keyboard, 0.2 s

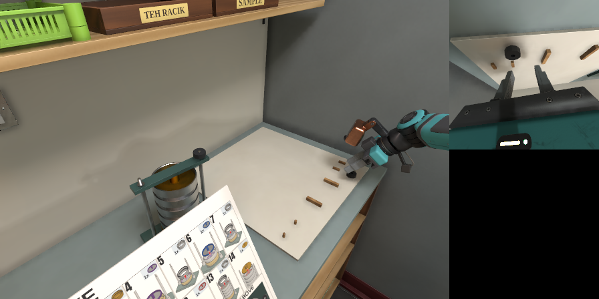R 405 541 692, -53 79 32, -51 0 -86, 43. Base. Camera 1407, -2 56 83, 100 3 0

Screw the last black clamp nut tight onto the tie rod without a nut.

> d10 f4 w3 q2
